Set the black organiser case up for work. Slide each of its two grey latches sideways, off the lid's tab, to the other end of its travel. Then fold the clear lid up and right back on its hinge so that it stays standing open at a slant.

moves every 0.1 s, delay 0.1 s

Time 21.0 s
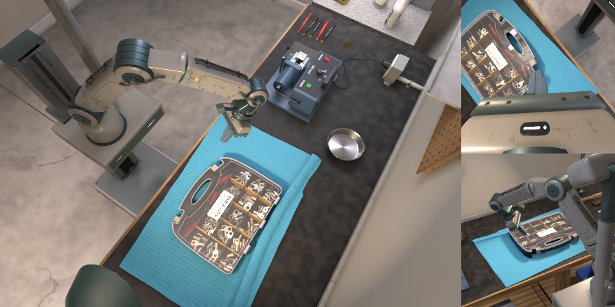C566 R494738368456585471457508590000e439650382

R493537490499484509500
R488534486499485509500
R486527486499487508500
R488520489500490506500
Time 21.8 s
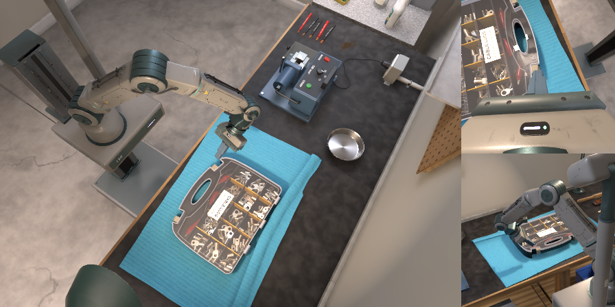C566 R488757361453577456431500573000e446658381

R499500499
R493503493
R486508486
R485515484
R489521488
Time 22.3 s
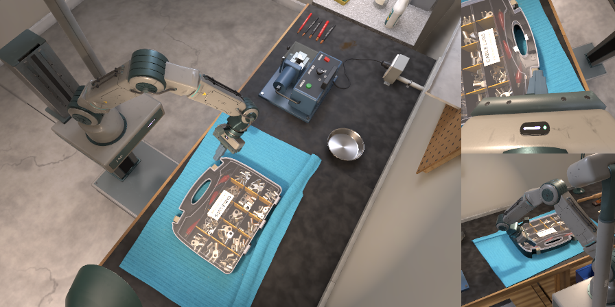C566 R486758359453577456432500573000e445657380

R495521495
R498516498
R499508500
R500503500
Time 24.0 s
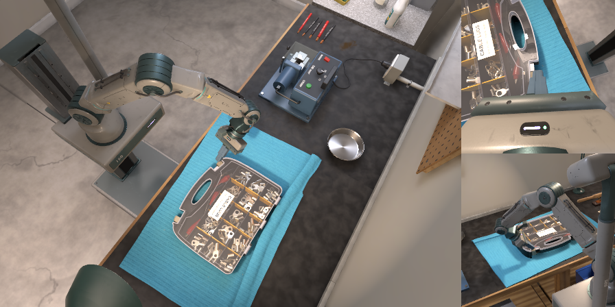C566 R489763361453577456431500573000e449661381

hold
R493495491500498500500
R486491480500496500500
R478488468500494500500
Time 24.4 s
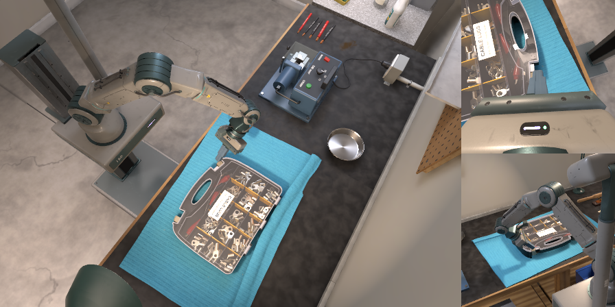C566 R488762360454577456431500572000e448660381

R473490462500493500500
R471493458500492500500
R470496457500491500500
R470497457500491500500
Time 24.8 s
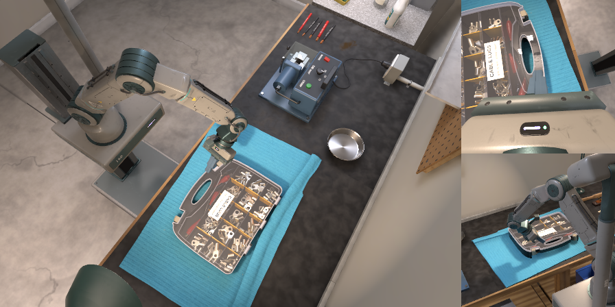C566 R478758346458577452424500565000e439651376

R470497457499491500500
R469498456499491500500
R470499457500491500500
R471499459500492500500e479491486
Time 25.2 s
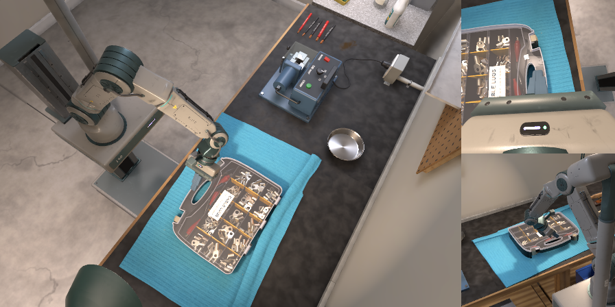C566 R466757328465577446416500555000e430645371

R474499462500492500500
R479499470500494500500
R486499480500496500500
R493500491
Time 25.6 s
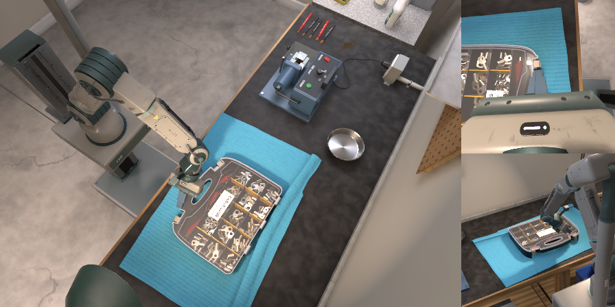C566 R455757312471577443411500546000e422642367

R498500497
hold
hold
R496505491
R492510484
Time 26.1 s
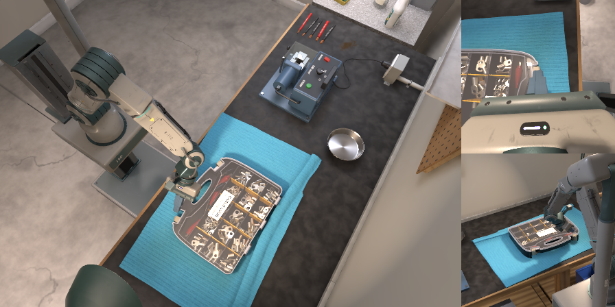C566 R453757310472577443410500544000e421641366

R491517483
R494521489
R498520495
R500515498
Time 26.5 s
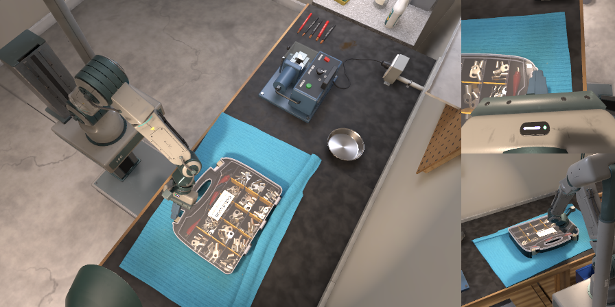C566 R450763304472577443410500544000e424645362

R503508504
R505504510
R506505513
R507504515
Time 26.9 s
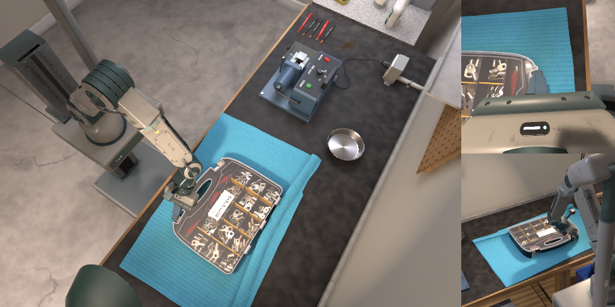C566 R451766305471577442411500545000e427647362

R506504514
R505502512
R503495508
R501488505501500500500
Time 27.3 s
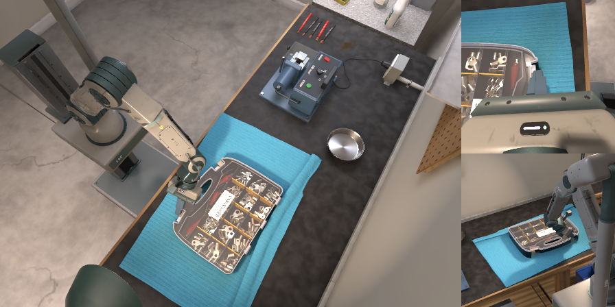C566 R453766310471576442410500544000e428646364

R500488502
hold
hold
hold
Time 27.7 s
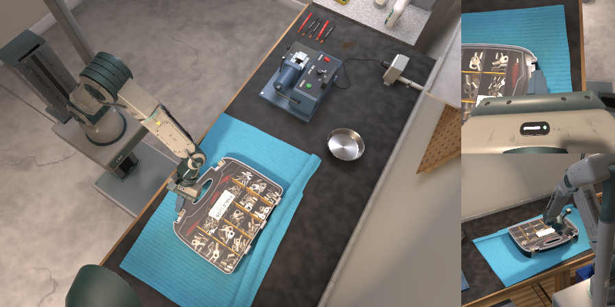C566 R454763311472577443410500544000e425644365

R503497505504501498510
R507494511508501495500
R510493517513502493500
R511494521515503491510
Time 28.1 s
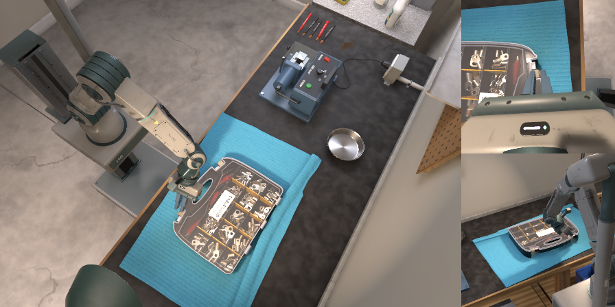C566 R455762313473580447411500545010e423643365

R513498522517504490500
R513501522517503490510
R513502522517503491500
R513502522517503490509
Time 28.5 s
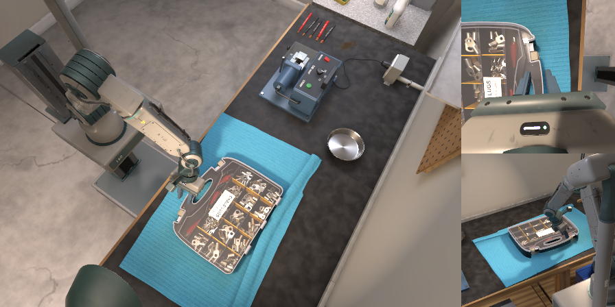C566 R460760322483593467413501549030e416640363

R513503522517503490500
R513504521516503491505
R511504517514503492500
R508503513510502494500
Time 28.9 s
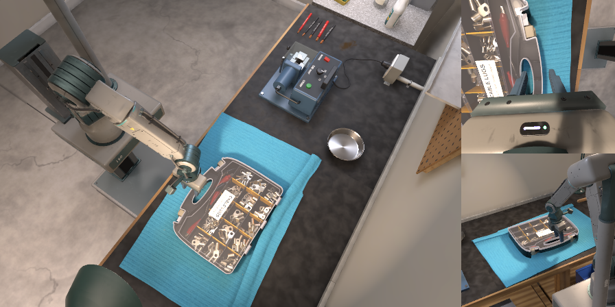C566 R465761331494599490415500553044e411640358

R504502507506501497500
hold
hold
hold
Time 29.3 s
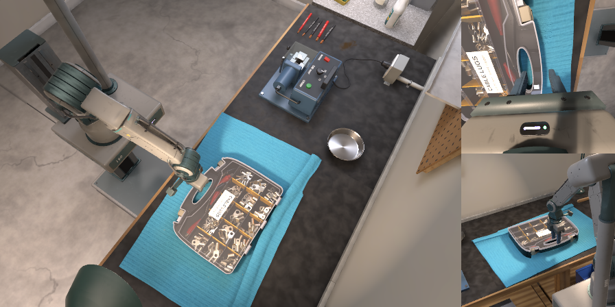C566 R468762334500600500416500555044e409641354

R501506501500500500497
R503513502500501500500
R503516501500501500495
R501513501
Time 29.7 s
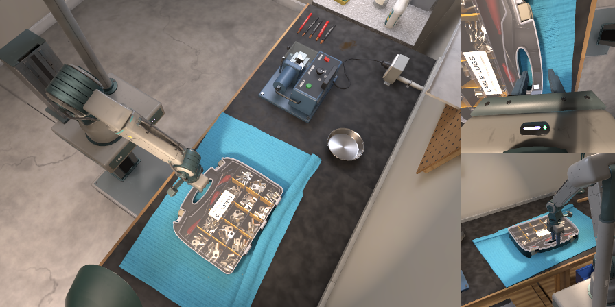C566 R468765335500600500417499555041e411642353

R500508500
R500503500
hold
R499500500500500500481
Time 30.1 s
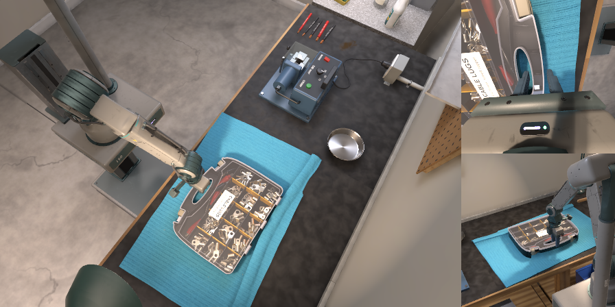C566 R469768335500600500417500556036e413643352

hold
hold
hold
R499500500500500500493
hold
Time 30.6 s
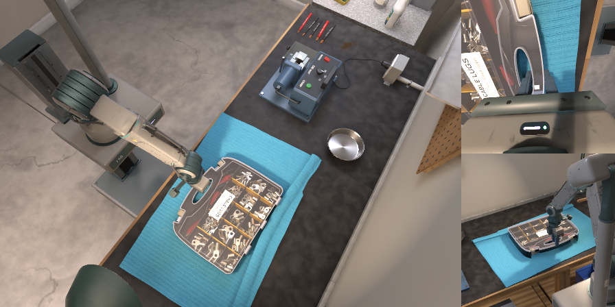C566 R469768335500600500417500556023e413643352

hold
R500490500
R501481500
R502472499
R503467498499500498500
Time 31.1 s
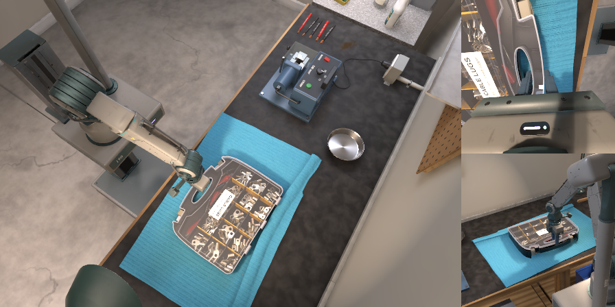C566 R469764335499600501417498556024e411642353

R505464496498500496500
R507464495496500495500
R508464494495500494500
R510464493495500493500
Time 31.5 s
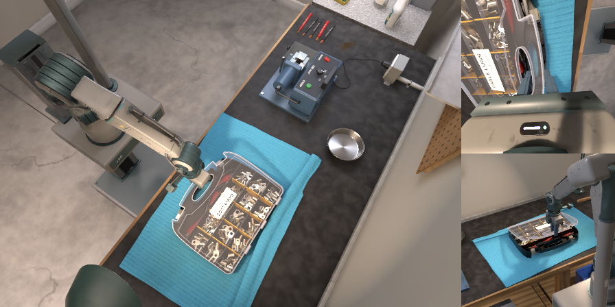C566 R471750333503600498417504556025e405637358

R512464492494500491500
R514465491494500491500
R516466490494500490500
R517468488493500490500
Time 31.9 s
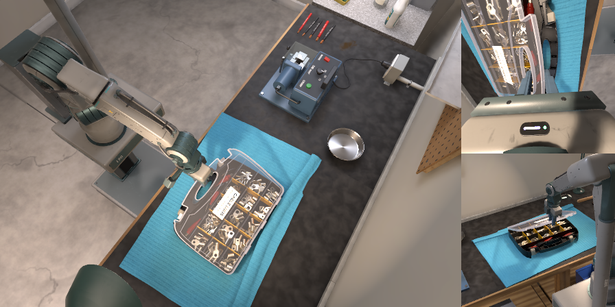C566 R477736329515598490418518555024e399633365

R518470487493500490500
R520473486493500490510
R522477485493500489505
R524480483494500489495
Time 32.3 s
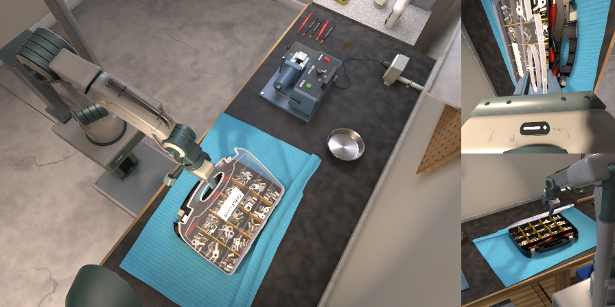C566 R484724324528594481422534552033e396631369

R526484478496502486500
R526487472498504483500
R523489467500505482500
R519489464503506482504
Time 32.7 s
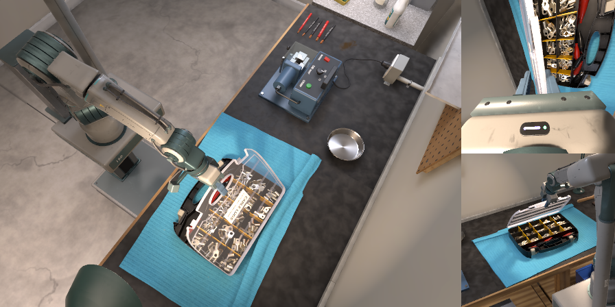C566 R495718315546585475433552553028e397631368

R513491461507506483500
R507491458511506484503
R501493458514504486500e480520451
R498494459516504488503e478524449
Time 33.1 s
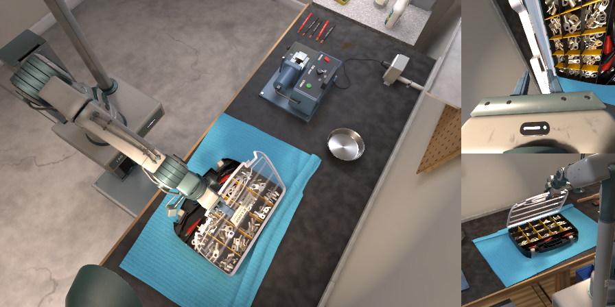C566 R500714299562575479451558565036e394635355

R497496461517504490500e481526453
R497498463518504491503e486528458
R497501465518504492500
R496503467518504492500
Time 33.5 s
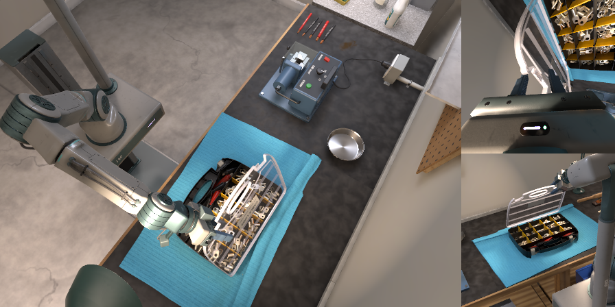C566 R499713283572570493462546580042e387645336

R496504471517504494500
R496505477515504495500
R498503487509502497500
R499501495503501499503
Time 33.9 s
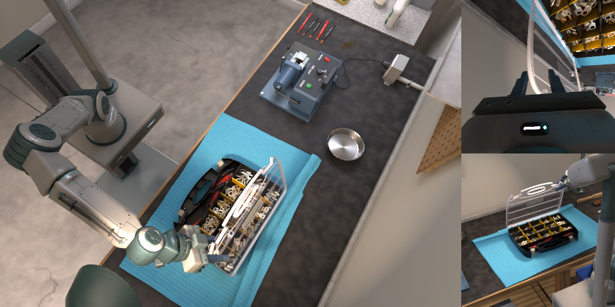C566 R497714272577564504470530591042e385657324

hold
hold
hold
hold
R506502496506502499500
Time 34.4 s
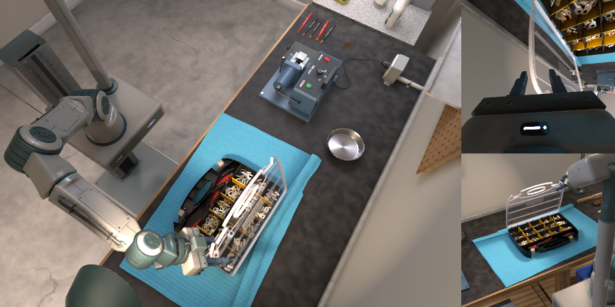C566 R497714272577564505470529591045e385658323

R511505492511504498503
R517509487515505497500
R519509486516506496504
R521509486517508496500
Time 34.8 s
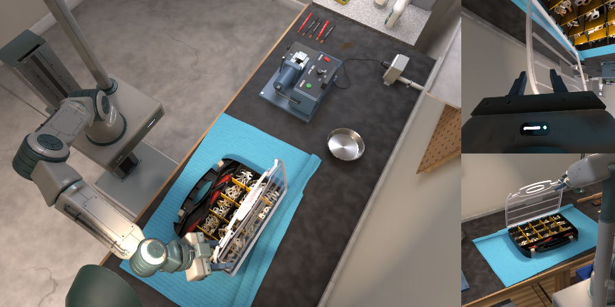C566 R501716269579561509475518595048e388663319

R523510485515509497504
R525510485514509498500
R527510484513509498504
R527511485512510498500
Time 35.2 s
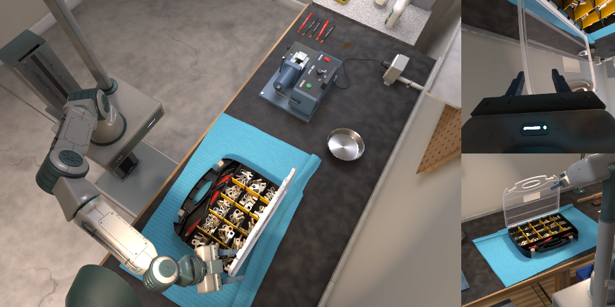C566 R510720263582555513487497599056e397674314

R525512486512510498504
R522515488512510498500
R520520489512510498504
R518526491511510498500
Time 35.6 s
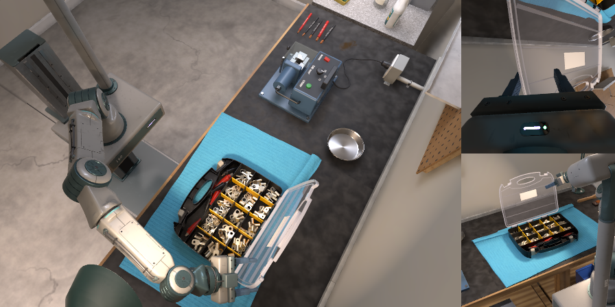C566 R520725257585551511500480598065e408685312

R516529492511510498503
R513533494511510498500
R512533495511510498500
R509532496511509499500
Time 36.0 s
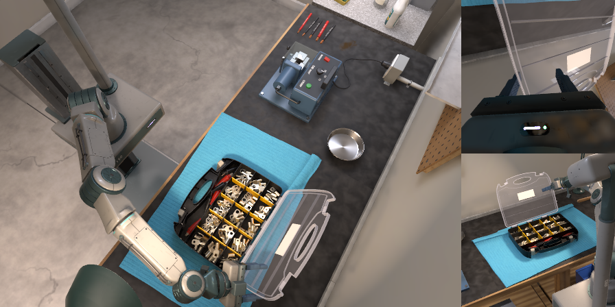C566 R527736253588547506513464593072e414694311

R507529497511508499500
R505525498510508499500
R503522500510508499503
R502518500510507500500
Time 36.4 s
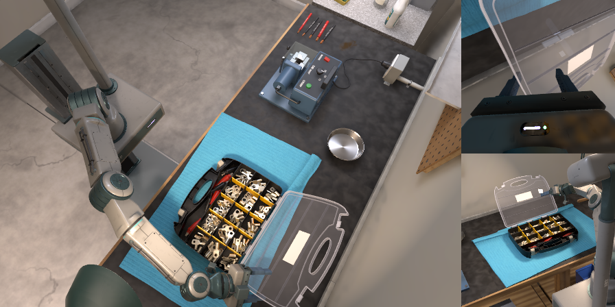C566 R530748251589546502523451584073e416702310

R501516500509506500500
R501515500509506500500
R500514501509506500500
R500512501508505500500
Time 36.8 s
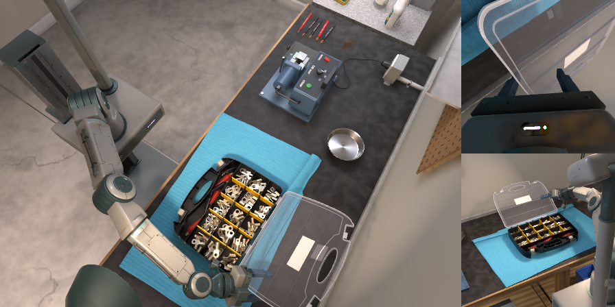C566 R530755250589545500530441575077e417706310

R500511501507505500497
R500511501506505499500
R499509501506504499500
R499507502505503499500
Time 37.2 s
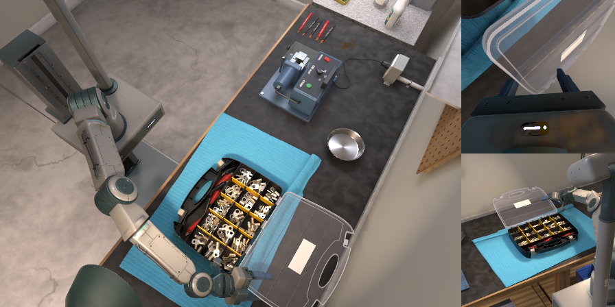C566 R530761249589545497535434566077e417709310

R500506501504503500500
hold
hold
R499499500
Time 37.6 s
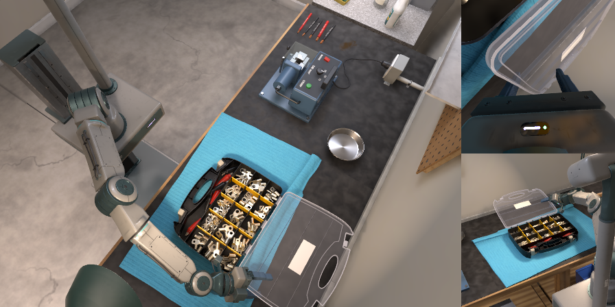C566 R531763250589545497537430561074e417710309

hold
hold
R500500499
hold
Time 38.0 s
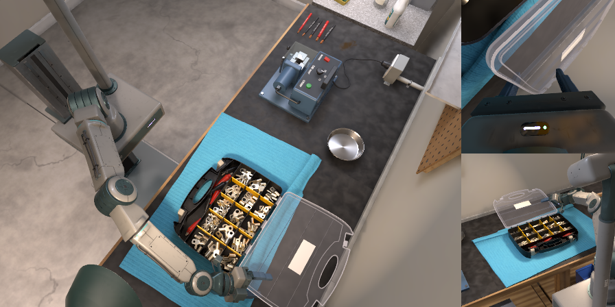C566 R530763250589545497537430561074e417710309

R500500501
R500500501
R498499500
R490499497
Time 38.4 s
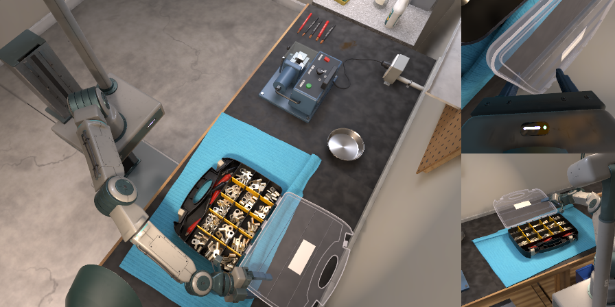C566 R530763250589545497537430561074e417710309

R480498495500500499505
R468495492
R462491491500500500519
R458481491
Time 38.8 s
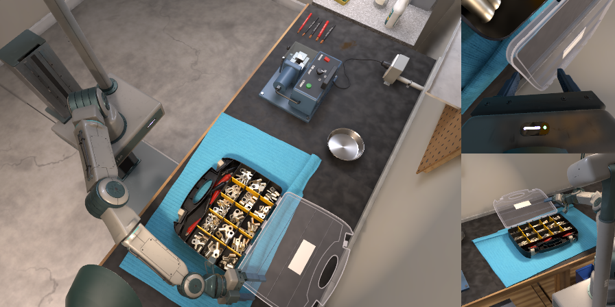C566 R523762248590544496537430561079e410707307

R459472492500500500512
R463463493
R471462495500500500504
R480467497
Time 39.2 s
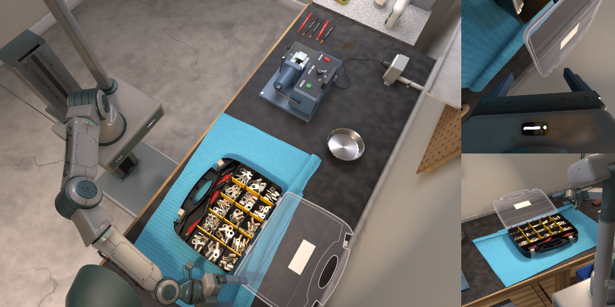C566 R507752244590544496537430561106e395695305

R488476499
R494488499
R499495500
hold
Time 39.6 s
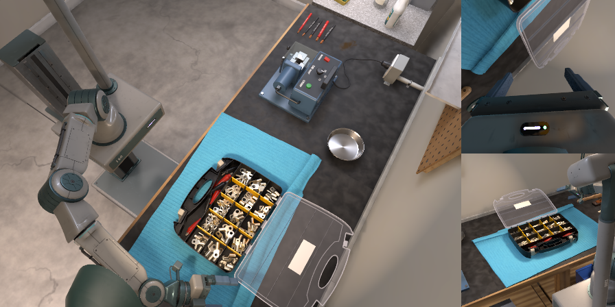C566 R501742243590544496537430561110e391687306

hold
hold
hold
hold
